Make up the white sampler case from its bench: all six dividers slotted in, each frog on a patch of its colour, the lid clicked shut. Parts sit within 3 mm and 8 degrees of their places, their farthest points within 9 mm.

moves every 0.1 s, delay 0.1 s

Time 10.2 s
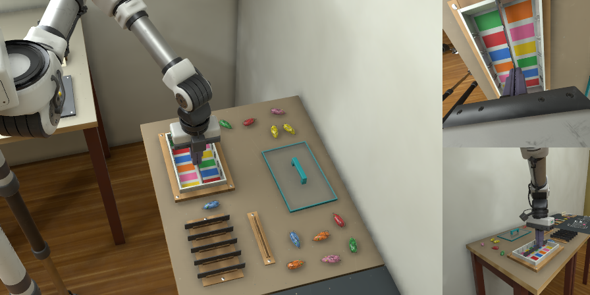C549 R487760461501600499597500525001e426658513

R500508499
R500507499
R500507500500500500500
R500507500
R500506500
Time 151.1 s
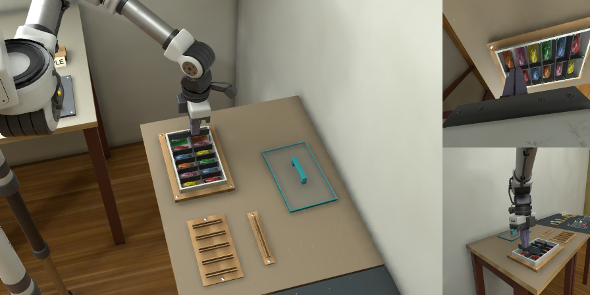C549 R485754481495600498525499403001e413655514

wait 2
R500501500
R501503500
R501504500
R501504500
R501504501
R501504501
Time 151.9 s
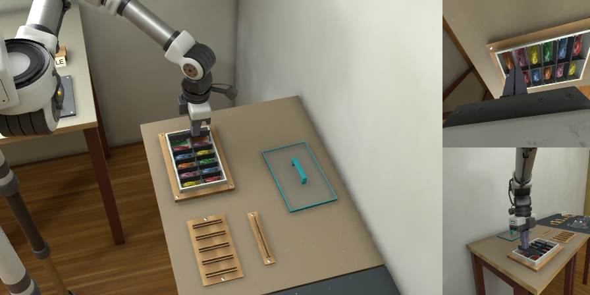C549 R486756481495600498525499403001e414656514

R501504500500500499500
R500504500501500497500
R500506500501500496500
R500507500501500497500
R500507500501500498500
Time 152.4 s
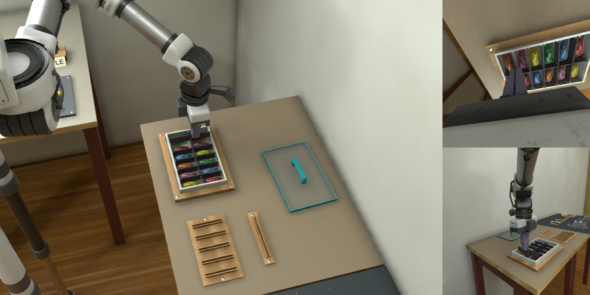C549 R486758481498600499525499403001e412657514

R500507500500500498500
R500507500
R500508500
R500508500
R500508500
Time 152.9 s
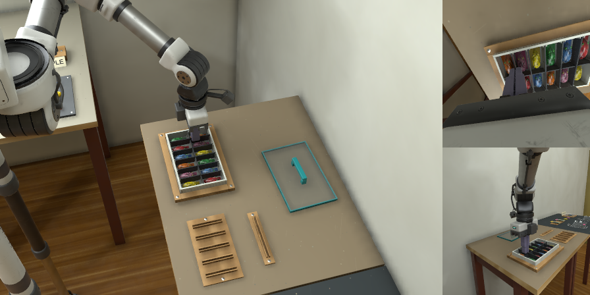C549 R486761481501600499525499403001e412659515

R500506500
R500500500
hold
hold
hold
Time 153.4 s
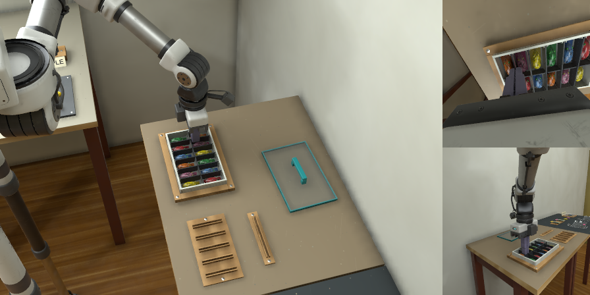C549 R485761481500600499525499403001e412659515

hold
hold
R500501500500500500513
hold
hold
hold
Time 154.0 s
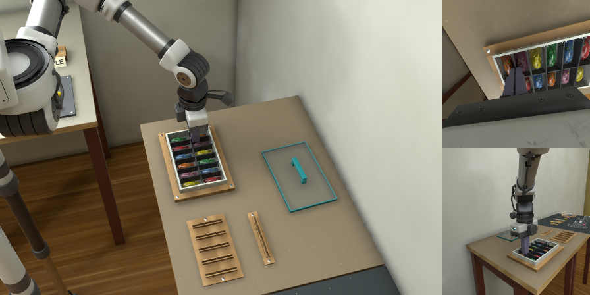C549 R485761481500600499525499403014e412659515

hold
R500495500
R500488500
R503479498501497500500
R508473496500494500500
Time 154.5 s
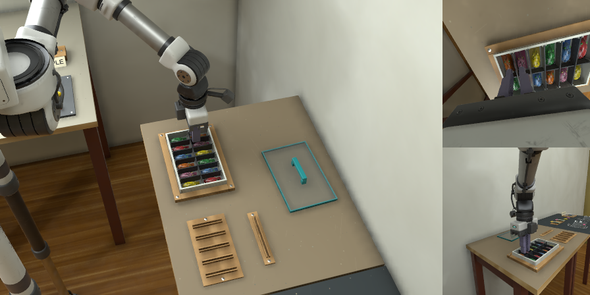C549 R486757481501600499527499404014e411657514

R523478491500484500500
R539489484500473500520
R554497477500463500500
R561500474500457500500
R564499473500454499500
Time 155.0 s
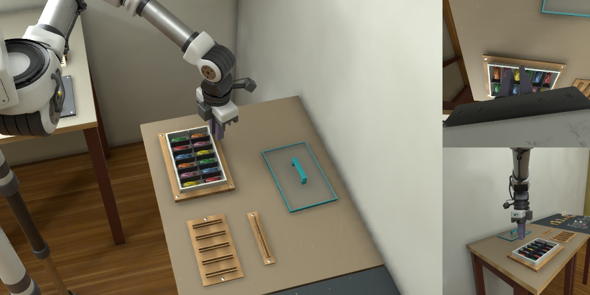C549 R506751473500600499569499427015e431657512

R565499473500453499500
R565500473500453499500
R565500473500453500500
R561502474500456499500
R556505476500460499500
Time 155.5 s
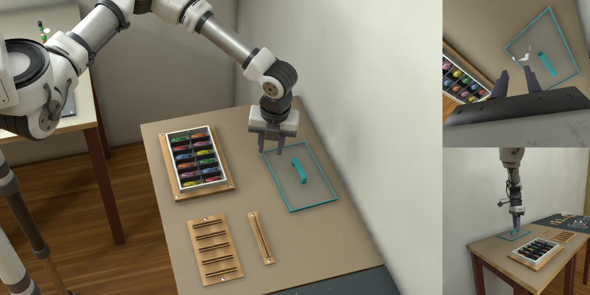C549 R538751459500600499600500499034e462662499

R541506483501470499500
R525505490500482499500
R511503497500492499500
hold
hold
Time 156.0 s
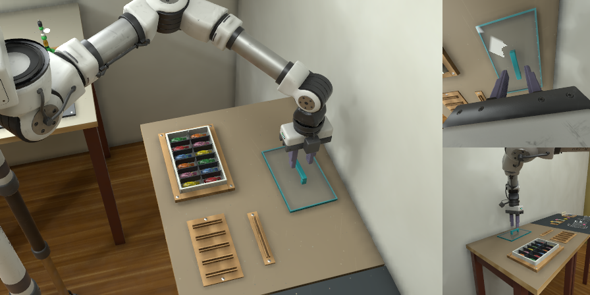C549 R550753454500600500596500529034e472666492

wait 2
R499508501500500500492
R499516501500499500500
R499521501
R500519500
R501515500
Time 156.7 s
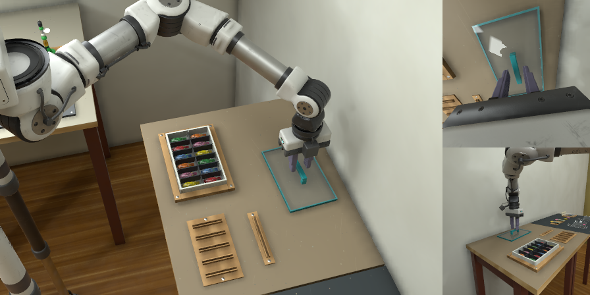C549 R550760455500600500595500530026e473669492

R500511500
R500506500
R500502500
hold
R500500500500500500474
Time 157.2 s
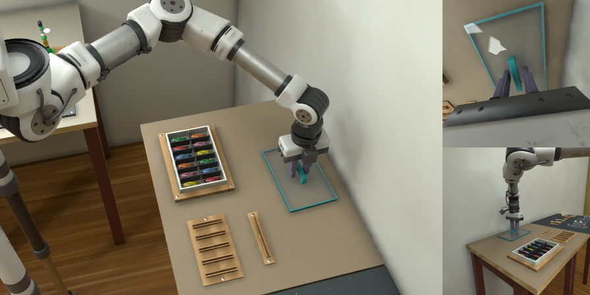C549 R550763455500600500595500530026e473671491

hold
hold
hold
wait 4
R500493500
R499486500
